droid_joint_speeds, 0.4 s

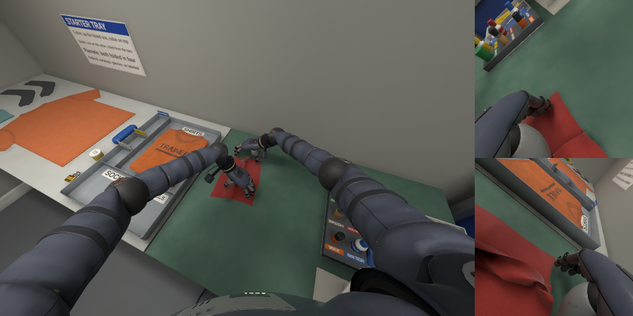R joints 57 18 -68 35 104 -45 -66, 676 -134 17, 5 9 -100, 52 85 10, 96, tips 16 -11 123, 21 106 124, 4 106 125, -13 107 122, -28 104 102. L joints 59 4 -83 55 93 -67 -79, 491 -61 21, 6 9 -99, 52 85 11, 96, tips 15 12 123, 21 -105 124, 4 -106 125, -13 -107 122, -28 -105 102. Torso joints 800. Base. Head -8 50. Camera 124 -11 687, 64 -9 -77, -14 -99 0

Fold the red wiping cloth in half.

[0.00, 0.01, 0.00, 0.01, 0.00, 0.00, 0.00, 0.08, -0.001, -0.002, 0.000, 0.000, 0.000, 0.000, 0.000, 0.000, 0.000, 0.000, 0.000, 0.000, 0.000, 0.000, 0.000, 0.00, 0.00, 0.00, -0.01, 0.00, 0.00, 0.00, 0.00, 0.000, 0.000, 0.000, 0.000, 0.000, 0.000, 0.000, 0.000, 0.000, 0.000, 0.000, 0.000, 0.000, 0.000, 0.000, 0.000, 0.000, 0.000, 0.000, 0.00, 0.00]
